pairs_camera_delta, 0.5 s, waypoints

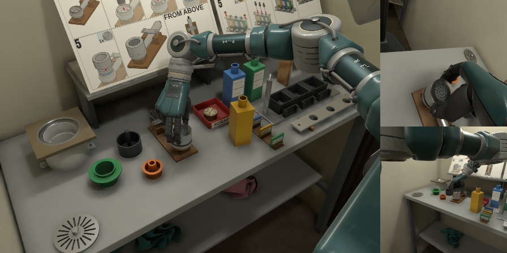R -27 12 909, 4 76 65, -33 62 -71, 53, tips 18 13 124, 24 81 125, 6 80 125, -10 43 56, -22 41 51. Camera 680, -3 -75 -66

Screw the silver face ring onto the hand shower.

position x=+0 y=-1 z=+1 rotation rx=+0.1 ry=+15.4 rz=+14.0 grip=-15 thumb thumb_x=-1 thumb_y=+22 thumb_z=-4 index index_x=-2 index_y=-15 index_z=-2 middle middle_x=+0 middle_y=-14 middle_z=-3 ring ring_x=-1 ring_y=-1 ring_z=+0 little little_x=+0 little_y=+0 little_z=+0
